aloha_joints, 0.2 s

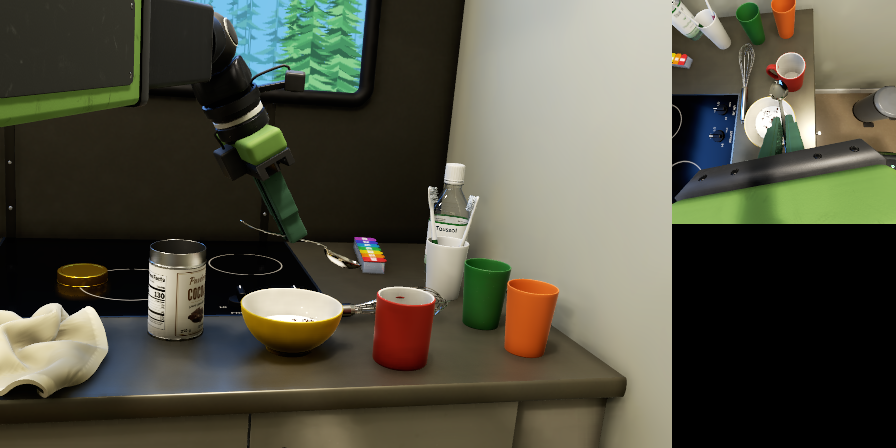R joints -69 184 -25 -74 -121, 426 686 186, 48 11 -87, 23 -97 0, 8. Torso joints 809. Camera 227 -241 416, 26 94 -23, 97 -25 8
[-1.203, 0.184, -0.437, -1.289, -2.108, 0.07, 0.809]

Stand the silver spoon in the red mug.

[-1.090, 0.174, -0.328, -1.211, -2.366, 0.01, 0.809]
